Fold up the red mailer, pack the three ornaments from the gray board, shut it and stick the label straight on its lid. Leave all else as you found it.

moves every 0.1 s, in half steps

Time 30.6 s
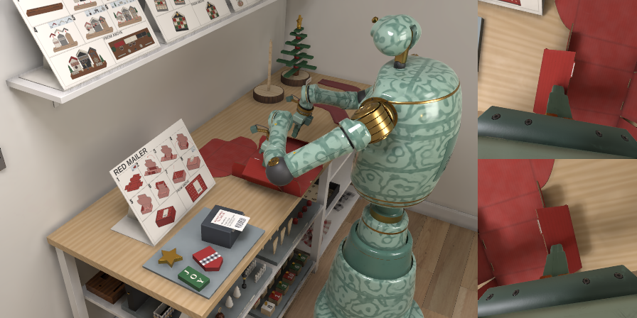C533 R559756695478597514553500585000e636724717 L526756640478597513551500586000e531709559

R462512435 L539514561
R472526449 L533526550
R482542468 L521542531
R492542487 L510546514
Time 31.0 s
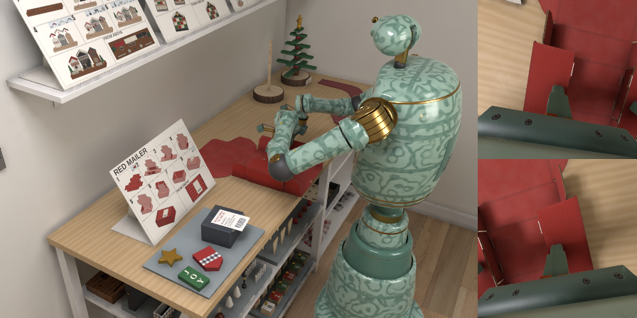C533 R553763686478597514553500585000e629726709 L532762649478597513551500586000e534713570

R504492506 L500510500
R513436517500498500500 L495464490
R519414530 L490440481
R522420538503494499510e503468539 L487442476
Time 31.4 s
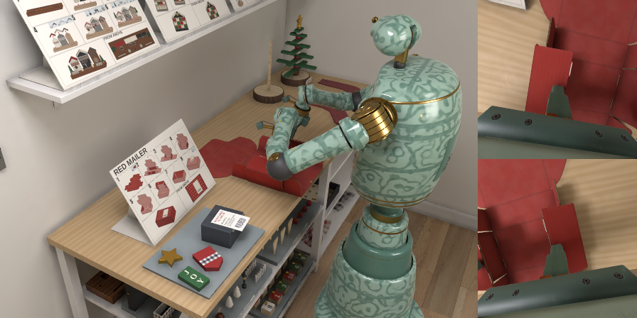C533 R556751690477596514552500586000e629723713 L530755647478596514551500586000e532711569

R519448528505484498500 L487448472
R515478512507476498510 L489454471500500500510
R510496502510468497500 L503468469499500502507
R508504495511466498510 L516484468499500504503
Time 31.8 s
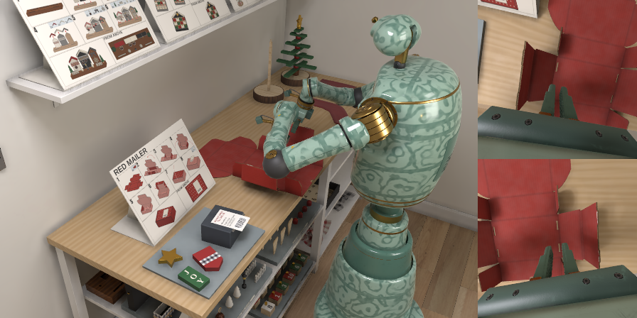C533 R559747692476596515534494594029e631720717 L530747641477596514552500586010e529706564

R507508492511464498500 L531504469499500504500
R507508492511464498510 L543518469499500504509
R507510492511464498500 L550524469501500504500
R507510492511464498509 L551526470501500504507
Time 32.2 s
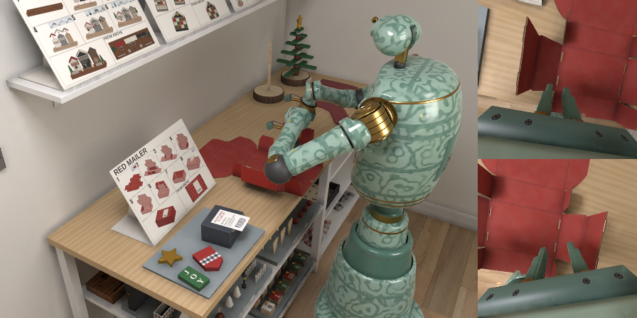C533 R560749690474595516508485599048e632722716 L539751634474595514552501586026e530707559

R507508492511464498500 L551528470500500506500e517528487
R505508491510466497510 L549526471500500506507
R505508491509468499500 L548526473501500504500
R505508493509470499500e512508496 L544524473501500504500
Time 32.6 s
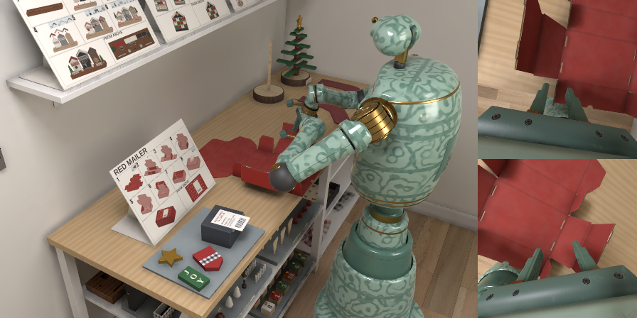C533 R561751689471594516482478596058e634723716 L549757628470594515551503586033e534713556

R504504495507480498500e508508495 L530514483
R503500497503490499500 L513506492
R501500498 L505502498
hold
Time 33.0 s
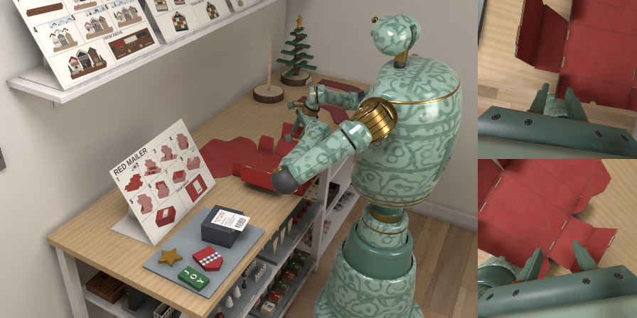C533 R562751688471594516475476594058e635724716 L552758626469594515551504586033e535714555

R500500500
hold
R502500501502500501505 L500502500499498502497
R501498503504492501500 L501520503504498508500
R501494504504484499505 L503536503509498516497
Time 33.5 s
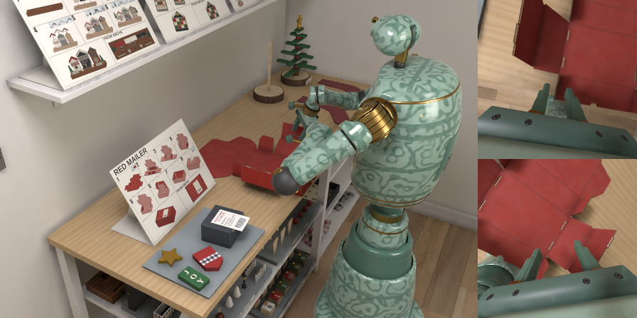C533 R562751689470594516472475592068e636724716 L552761627465592516550504586028e536716555

R500492506505480498500 L506544502511498521500
R500494506505480498505 L508546503513498522500
R500494506506480500500 L507546505513498522500
R500492506506482500505 L505542504512498519500
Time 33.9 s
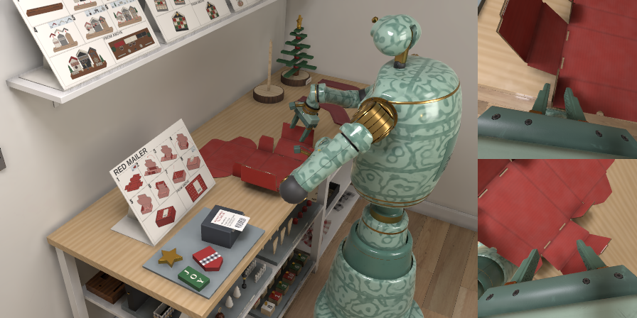C533 R561750690468593516458471586078e636722718 L553771627451584523548504588028e542722553

R501494504504482499500 L504526501507500511500
R501494504504480499505 L500512500502500505471
R500494506506480500500
R500494506507480498505
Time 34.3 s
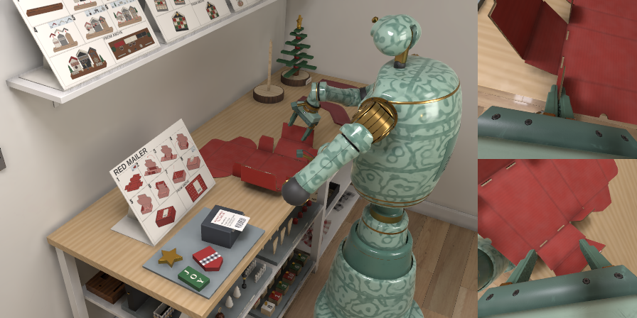C533 R561749691466593515446468578088e637721719 L553774628448582524548504588002e544724553

R500494506505480498500 L500500500
R500494506504482499505 L500500500499500497500
R502494507506482500500 L497498501495500490500
R502494505507480498505 L495494502492500482500
